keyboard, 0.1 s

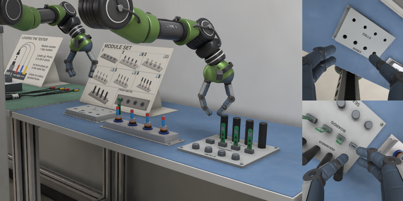R 197 274 1244, -6 100 -4, -100 -6 3, 15, tips 0 -16 145, 12 15 146, -12 16 146. L -267 221 1630, 0 100 1, 96 0 -29, 60, tips 0 39 146, 12 -38 147, -12 -38 147. Base. Camera 388, 0 20 98, 100 -2 0

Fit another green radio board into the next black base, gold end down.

R> d4 f3 s3
